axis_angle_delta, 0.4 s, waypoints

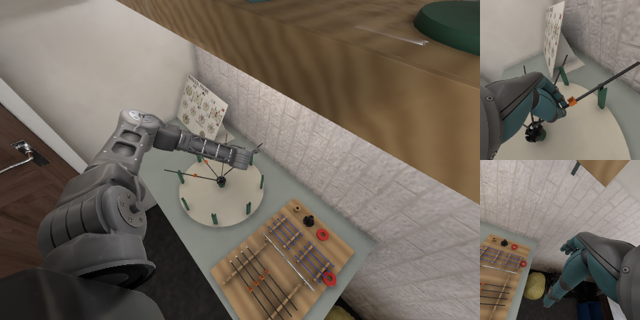R 361 -49 1301, 0 0 -100, 100 0 0, 96, tips 15 -12 123, 21 106 124, 4 106 125, -13 107 122. L 403 609 891, 23 7 -97, 28 -96 0, 0, tips 15 -39 124, 24 -54 125, 6 -54 125, -10 -43 56. Base. Camera 190 70 1640, 25 58 -78, 92 -40 0

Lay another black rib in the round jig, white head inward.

right position: 0.0 0.0 0.0
left position: 0.0 0.6 -0.3; rotation: -0.02 -0.05 1.00 0.8; thumb: 0.1 -0.9 -0.3; index: -0.1 0.5 -0.2; middle: 0.0 0.4 -0.2; ring: 0.0 0.0 0.0
